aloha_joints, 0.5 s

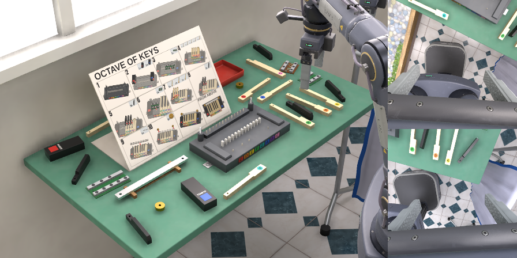R joints 25 -5 1 91 -18 86 -24, 317 -433 293, 0 0 -100, 0 -100 0, 110. L joints -50 30 -3 73 -12 93 49, 374 -54 331, 0 0 -100, 0 -100 0, 110. Torso joints 470. Base. Camera 55 1269 1132, 36 -72 -59, -90 -43 -2
[-0.878, 0.518, -0.049, 1.269, -0.209, 1.617, 0.851, 1.00, 0.432, -0.093, 0.010, 1.596, -0.318, 1.495, -0.421, 1.00, 0.470, 0.000, 0.000, 0.000]

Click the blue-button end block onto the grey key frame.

[-0.800, 0.512, -0.055, 1.337, -0.227, 1.540, 0.726, 0.59, 0.432, -0.091, 0.009, 1.594, -0.318, 1.496, -0.421, 1.00, 0.470, 0.000, 0.000, 0.000]
